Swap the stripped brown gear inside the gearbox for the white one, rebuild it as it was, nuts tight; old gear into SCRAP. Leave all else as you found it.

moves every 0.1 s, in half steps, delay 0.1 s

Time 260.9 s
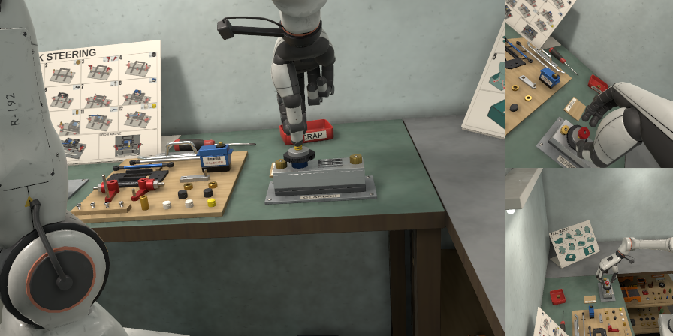C520 R512567488500600503503497600041t521535676i534597678m509597678r486557594l469555584e438481393

R501500498499442502500t500506499i500498499m500497499r500500497l501501498
R501502498499454502500t500499500i500499500m500499500r499500500l501500500
R499506497499472502500t500503500i500498500m500498500r500500499l501500500
R498510499t500499501i500501501m500501501r500500501l500500501
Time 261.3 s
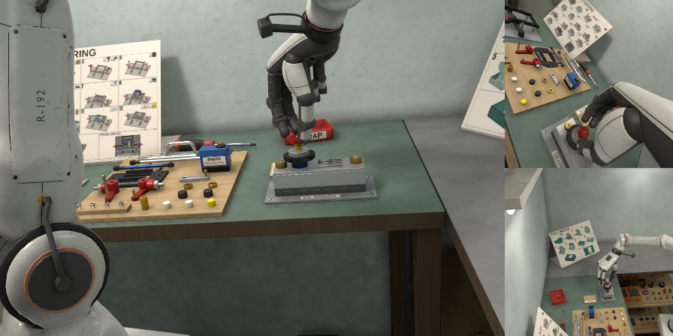C520 R513567488500600503458498591032t522540676i534594677m509593677r486557592l470556583e449483400

R498508499499498502500i500501500m500501500r500500501
hold
hold
hold
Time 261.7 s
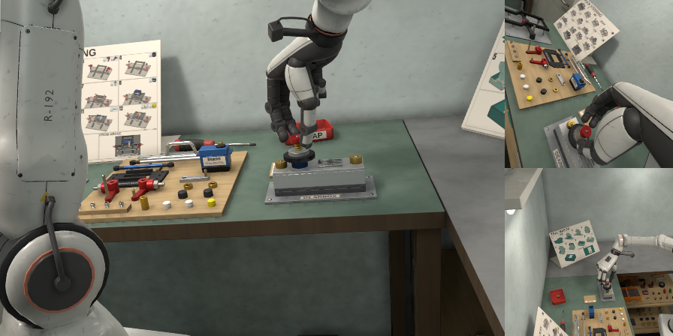C520 R512569488499600502453498588034t521539677i534594678m509594678r486557594l470555584e451483401

Rt500506500i500496500m500495500
hold
Rt500506500i500496500m500495500
Rt500505500i500496500m500495500
Rt500505500i500496500m500495500
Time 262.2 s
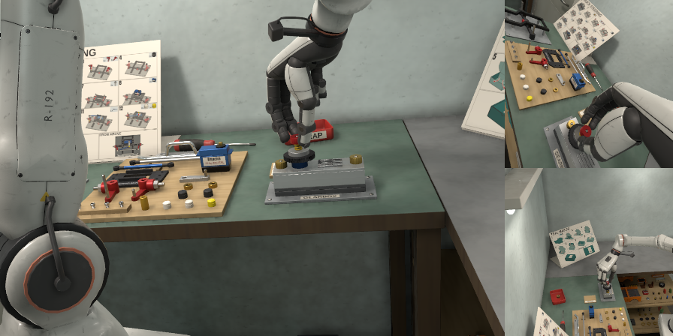C520 R512569488499600502453498588024t522544677i534590678m509589678r486557594l470555584e451483401

Rt500500499i500495500m500495500
Ri500495500m500500499
Ri500495500m500501499
Rt500505499i499499499m500497499
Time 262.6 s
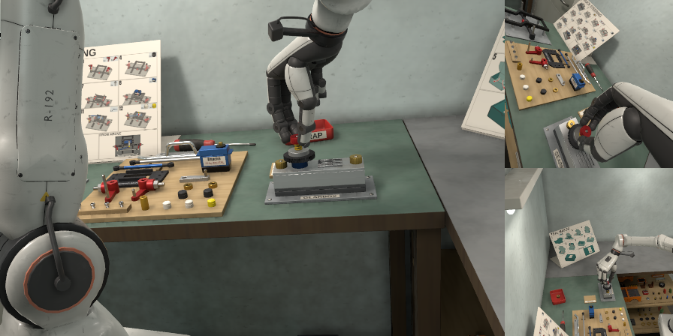C520 R512569488499600502453498588019t521545677i534585678m509586678r486557594l470555584e451483401

Rt501513497i499496498m499492498r500500496l500501497
Rt501517496i499494498m499491498l501501496
Rt501518495i499492498m500491497r500500496
R500498500500512500500r500500496l501501497
R500498500500534500500m500491496r500500496l501501497
